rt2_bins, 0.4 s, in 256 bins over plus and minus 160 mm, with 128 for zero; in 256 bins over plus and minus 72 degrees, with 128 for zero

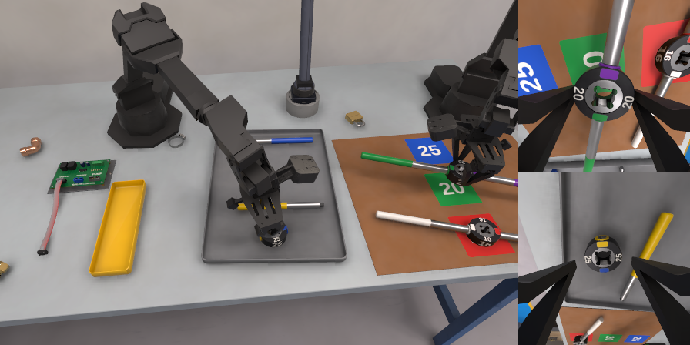R 455 -122 70, -5 16 -99, -97 -26 1, 66. L 343 315 75, 0 -3 -100, 99 -13 1, 59. Camera 839 -132 647, -67 -1 -75, 2 100 -2

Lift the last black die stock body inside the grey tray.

0 128 128 128 128 128 128 1 127 129 126 128 128 128 64
